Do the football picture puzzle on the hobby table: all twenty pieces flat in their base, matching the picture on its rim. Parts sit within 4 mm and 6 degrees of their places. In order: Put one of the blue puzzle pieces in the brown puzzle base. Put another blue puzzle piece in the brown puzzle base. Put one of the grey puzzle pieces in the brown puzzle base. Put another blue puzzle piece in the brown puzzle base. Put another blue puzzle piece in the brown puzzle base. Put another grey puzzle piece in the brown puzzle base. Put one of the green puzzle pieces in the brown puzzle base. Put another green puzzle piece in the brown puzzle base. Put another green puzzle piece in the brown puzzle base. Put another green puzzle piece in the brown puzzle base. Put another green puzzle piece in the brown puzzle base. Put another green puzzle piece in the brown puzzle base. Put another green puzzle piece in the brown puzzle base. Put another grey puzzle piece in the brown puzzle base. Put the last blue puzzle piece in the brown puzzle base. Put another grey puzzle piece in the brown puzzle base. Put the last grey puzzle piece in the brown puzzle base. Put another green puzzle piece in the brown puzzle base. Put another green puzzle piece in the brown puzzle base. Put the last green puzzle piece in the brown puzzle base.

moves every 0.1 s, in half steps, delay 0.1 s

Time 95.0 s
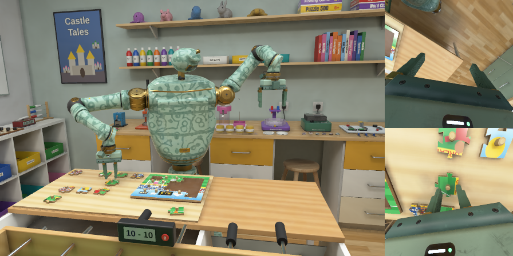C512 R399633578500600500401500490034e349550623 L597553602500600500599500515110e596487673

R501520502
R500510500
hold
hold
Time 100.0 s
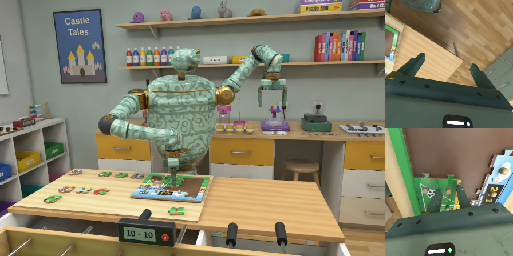C512 R474636565500600500508500400034e404565570 L597553602500600500599500515110e596487673

R498492501
R498476501
R489466498
R471466493500502500500
R443474488
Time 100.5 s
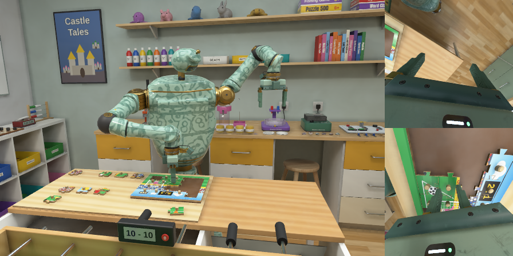C512 R473632565500600500508500400034e403562570 L597553602500600500599500515110e596487673

R416484481500502500500
R394494477500504500500
R382498475500506500500
R377498474
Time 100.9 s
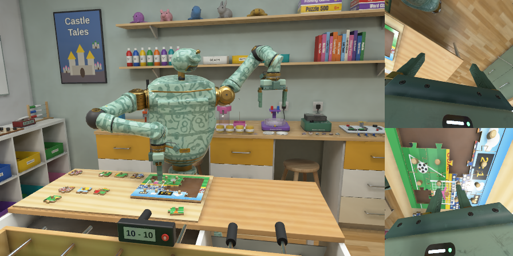C512 R456628561500600500505500400034e386558576 L597553602500600500599500515110e596487673

R376498472501504502500
R376500472501506502500
R376500472498506501500
R376500472498504501500
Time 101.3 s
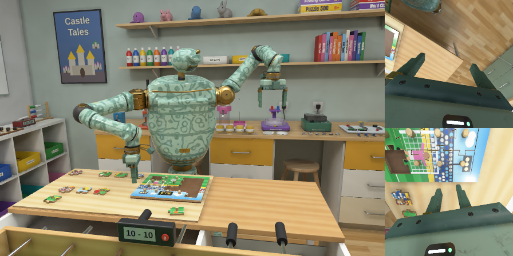C512 R428628555500600501501501400034e368554590 L597553602500600500599500515110e596487673

R374500473501504502500
R375498470500506500500
R376498472498506501500
R376500472500504503500
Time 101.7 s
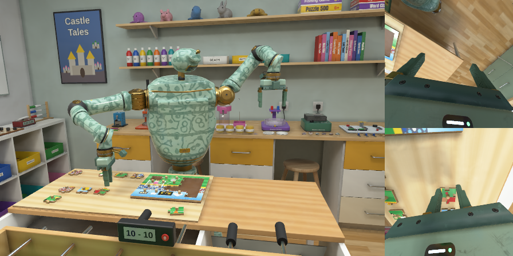C512 R396628548501600500497500400034e356551606 L597553602500600500599500515110e596487673

R376500472498504501500
R376500472500506500500
R376500472501506502500
R387500474500504503500
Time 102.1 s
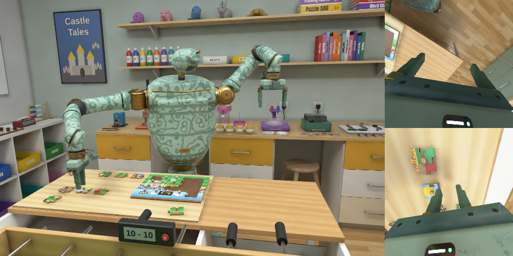C512 R372628543501600500494500400034e354550609 L597553602500600500599500515110e596487673

R404502477498504501500e509496484
R427506483e511500480
R452510487
R475514493
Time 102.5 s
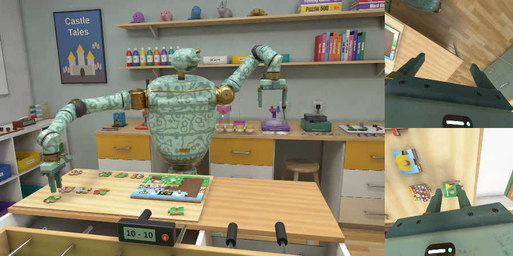C512 R350628538501600500491500400034e356550606 L597553602500600500599500515110e596487673

R489510495
R496504498
R498502501500502500500
hold
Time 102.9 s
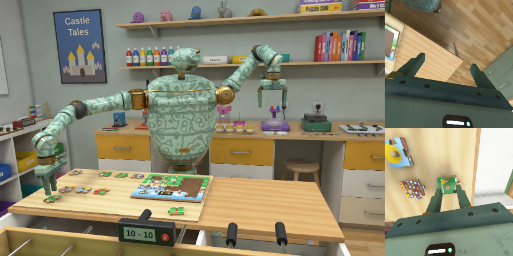C512 R346630537500600500491500400034e357552604 L597553602500600500599500515110e596487673

hold
hold
hold
R501512504
R499526508
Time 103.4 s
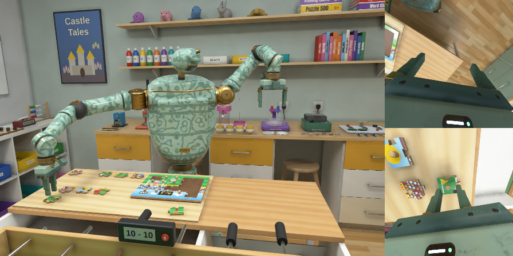C512 R346631537500600500490500401034e357552604 L597553602500600500599500515110e596487673

R499526506
R498518501
R500508500
hold
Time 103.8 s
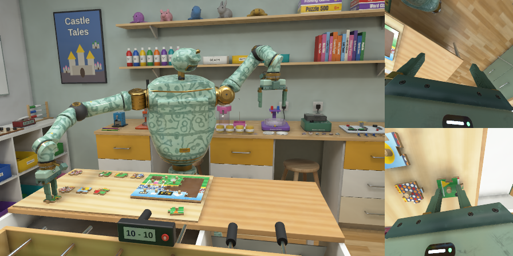C512 R346636538500600500490500401034e358554604 L597553602500600500599500515110e596487673

hold
hold
R500500500500500500466
hold
hold
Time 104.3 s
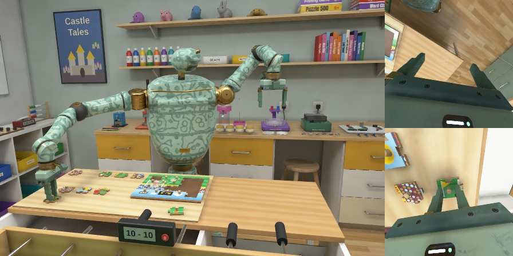C512 R346636538500600500490500401014e358554604 L597553602500600500599500515110e596487673

hold
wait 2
R500486503
R504470502
R521458505500506500500
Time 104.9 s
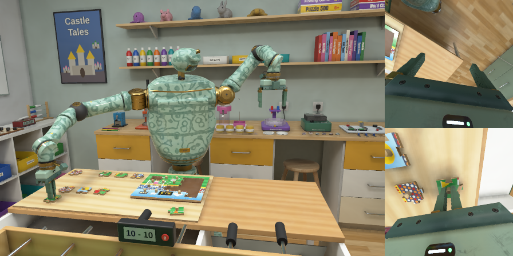C512 R346635538500600500490500401011e358553604 L597553602500600500599500515110e596487673

R541454510500512500500
R570464517500520500500
R594480523500528500500
R612492527502532499500
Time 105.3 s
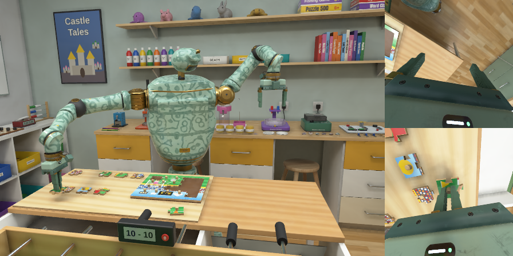C512 R355627540500600500481500402011e355550609 L597553602500600500599500515110e596487673

R623498529502536499500
R627500528502536499500
R627500528502536499500
R628500530502536499500e518504466
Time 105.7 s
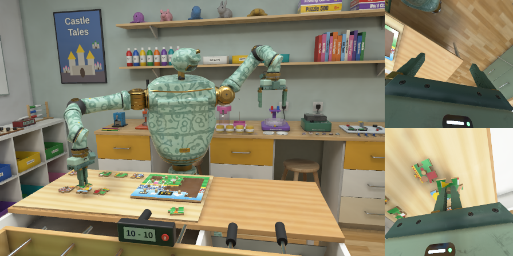C512 R381626546499600500456499410011e354550609 L597553602500600500599500515110e596487673

R627500531500536497500e525502456
R625500530500538497500e532510451
R627500528502538499500
R625500530502536499500
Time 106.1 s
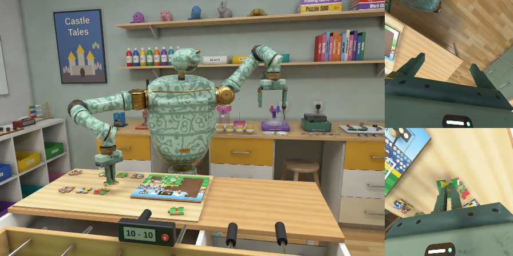C512 R413626553500600500430500429011e362552597 L597553602500600500599500515110e596487673

R625500530500536500500
R625498530500538500500
R625498530500538497500
R625500530500536497500
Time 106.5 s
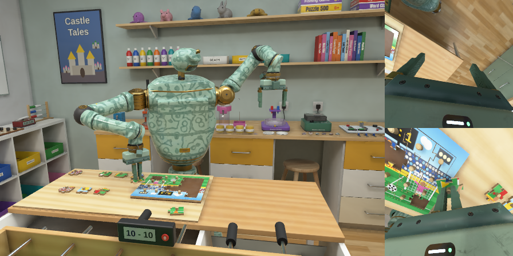C512 R438626558499600500415499448011e373557586 L597553602500600500599500515110e596487673

R625500530500536500500
R624498528500536500500
R623498529500536497500
R624498531500538497500
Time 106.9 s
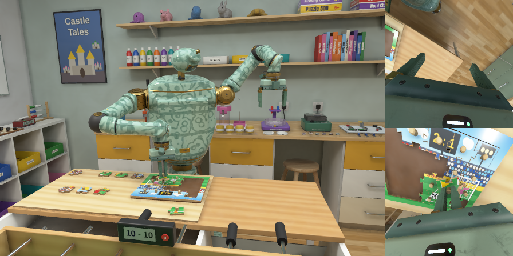C512 R466626564499600500404499473011e395563573 L597553602500600500599500515110e596487673

R623500529500536500500
R608500525500530500500
R587502520499526498500
R561508514499518498500
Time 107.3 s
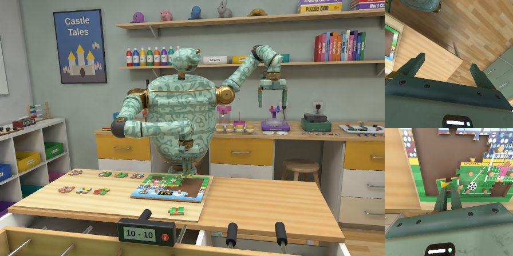C512 R492626570499600500400499500011e420569569 L598553602500600500599500515110e596487673

R536512509499510498500
R518512505499506498500
R507508500
hold
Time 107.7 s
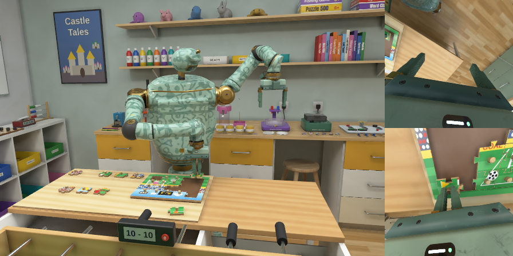C512 R502628572500600500400500510011e430571570 L597553602500600500599500515110e596487673

hold
hold
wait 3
R500508503
R501518502
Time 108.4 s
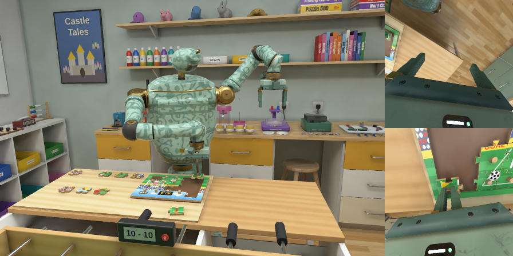C512 R502629572500600500400500510011e430572570 L597553602500600500599500515110e596487673

R500524500
R500524500e500504500
R500518500500500500500e503498498
R501514502e503498498
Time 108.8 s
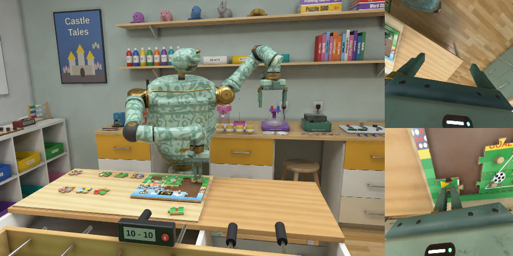C512 R502634572500600500400500510011e430574571 L597553602500600500599500515110e596487673

Re502498499
hold
hold
R498502501500500500523
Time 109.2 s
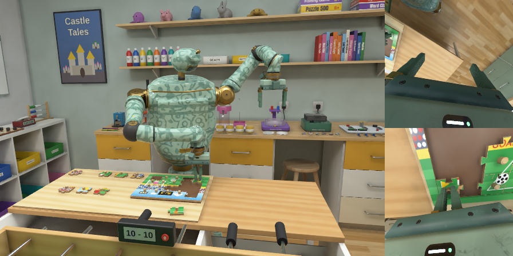C512 R502635572500600500400500510011e431573570 L597553602500600500599500515110e596487673

hold
hold
hold
R500490500
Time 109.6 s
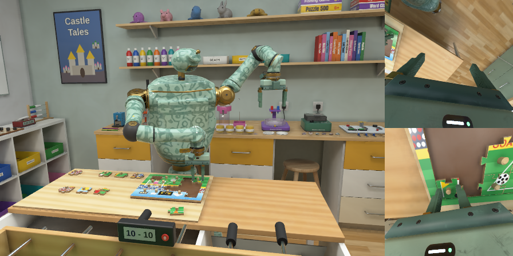C512 R502636572500600500400500510034e431573570 L597553602500600500599500515110e596487673

R500476500
R490468500500504500500
R471466496500508500500
R444474490500514500500
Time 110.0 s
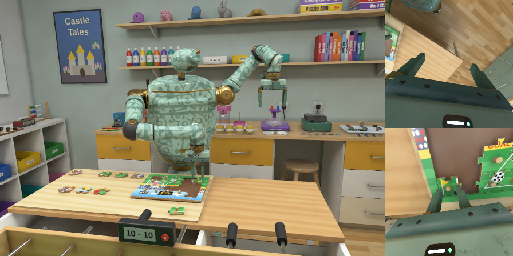C512 R502632572500600500401500511034e430571569 L598553602500600500599500515110e596487673

R419484486500522500500
R400492482500528500500
R389498480500532500500
R383500479501532502500
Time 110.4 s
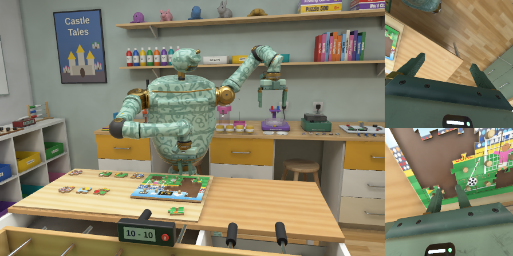C512 R485628569500600499404501527034e413569570 L597553602500600500599500515110e596487673

R380500479501532502500
R379500480501534502500
R379500480501534502500
R380502479500532500500
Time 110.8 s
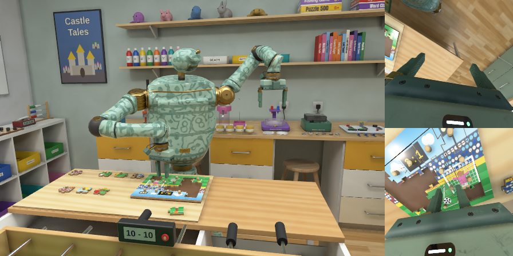C512 R459627565500600500414500550034e388567578 L597553602500600500599500515110e596487673

R380500479500532500500
R380500479501534502500
R380500479501534502500
R380500479498532501500
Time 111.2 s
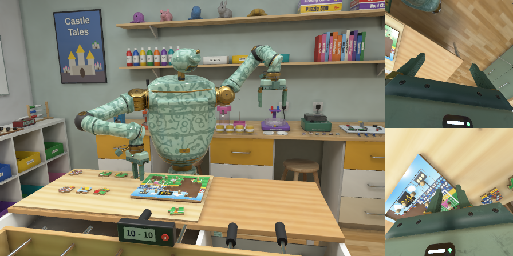C512 R432628560501600500429500571034e368563593 L597553602500600500599500515110e596487673

R380500479498532501500
R391500481501530502500
R406502485501526502500
R429506486500520500500
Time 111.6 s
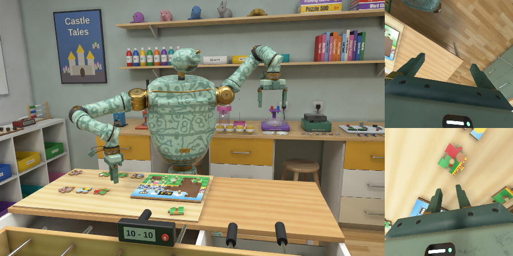C512 R406628556500600500449500586034e357558607 L597553602500600500599500515110e596487673

R454512493500512500500
R473512497498508501500
R488508496
R496504498
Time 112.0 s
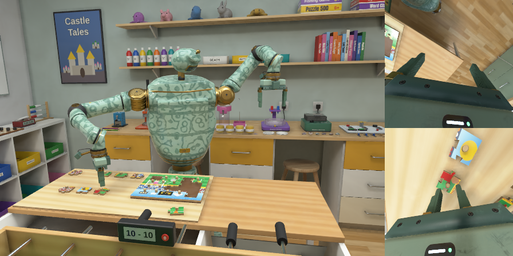C512 R394630554500600500459500591034e354556611 L597553602500600500599500515110e596487673

R500502500
hold
hold
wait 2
R503514500
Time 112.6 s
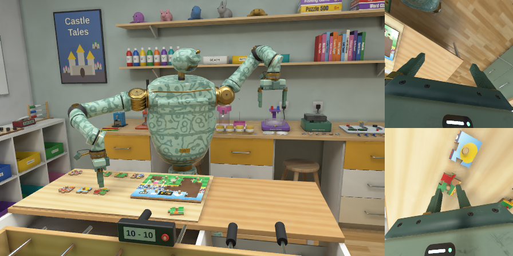C512 R394631553500600500459500591034e354557611 L597553602500600500599500515110e596487673

R503528498
R502528499
R503520500
R501510502
